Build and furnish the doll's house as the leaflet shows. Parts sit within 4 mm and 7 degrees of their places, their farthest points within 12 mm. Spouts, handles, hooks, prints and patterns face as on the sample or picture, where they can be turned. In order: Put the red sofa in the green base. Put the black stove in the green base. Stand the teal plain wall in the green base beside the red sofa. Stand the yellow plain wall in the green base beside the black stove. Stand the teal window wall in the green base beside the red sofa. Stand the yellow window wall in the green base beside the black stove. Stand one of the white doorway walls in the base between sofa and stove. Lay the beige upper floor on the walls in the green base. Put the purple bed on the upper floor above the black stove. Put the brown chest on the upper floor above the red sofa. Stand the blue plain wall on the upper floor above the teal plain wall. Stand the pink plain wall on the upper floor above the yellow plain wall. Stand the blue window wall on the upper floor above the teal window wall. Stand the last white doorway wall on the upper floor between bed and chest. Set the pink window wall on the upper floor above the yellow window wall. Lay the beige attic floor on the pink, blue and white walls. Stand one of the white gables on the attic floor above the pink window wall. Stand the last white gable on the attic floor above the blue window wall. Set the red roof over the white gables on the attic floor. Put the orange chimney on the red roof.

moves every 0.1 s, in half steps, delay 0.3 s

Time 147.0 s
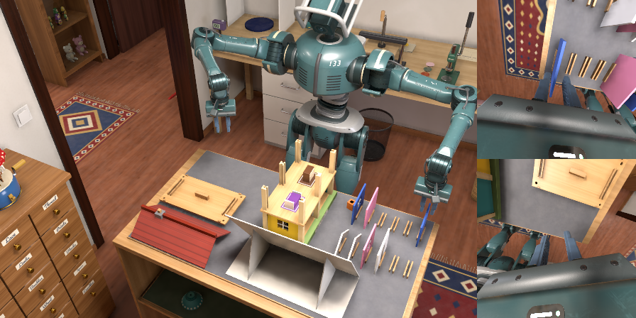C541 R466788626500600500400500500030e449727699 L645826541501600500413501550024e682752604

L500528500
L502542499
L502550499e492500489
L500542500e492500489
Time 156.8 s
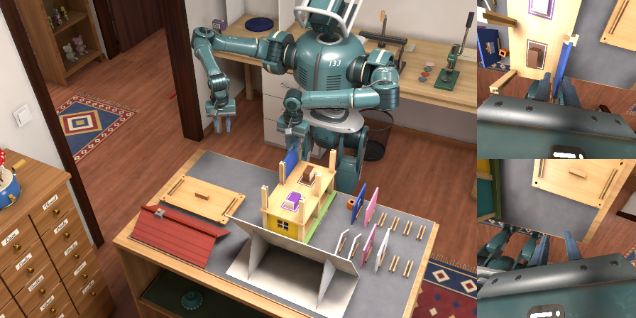C541 R466788627500600500400500500030e449727699 L533792595500600500413500550024e607727581

L587536463
L587536463
L587536463
L585534464e579518516
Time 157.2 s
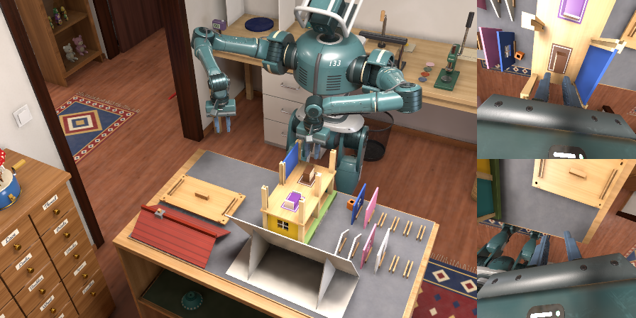C541 R466788626500600500400500500030e449727699 L551796587500600500413500550024e625730578

L585536464
L585534464
L585536464
L586538461
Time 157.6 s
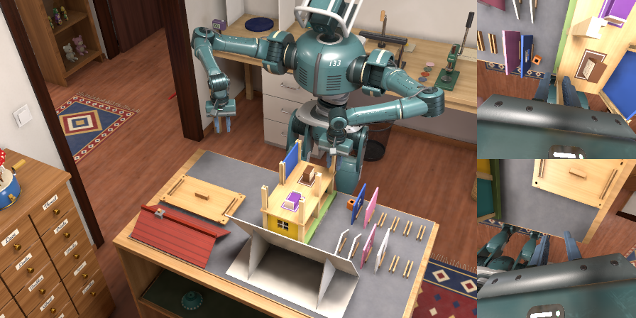C541 R466788626500600500400500500030e449727699 L570804579500600500413500550024e644735580

L583542464
L575544467
L559548476
L540546483
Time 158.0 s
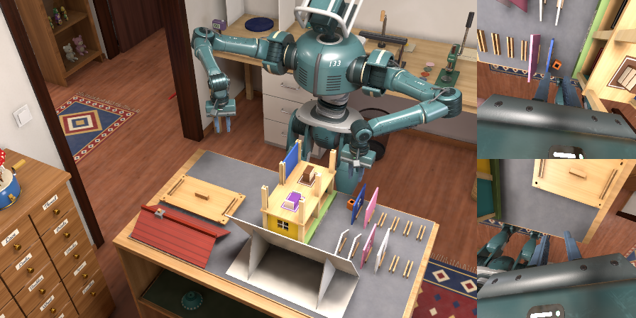C541 R466788626500600500400500500030e449727699 L589812571500600500413500550024e661742587

L520538490
L506528495e499500498
L500514500
hold
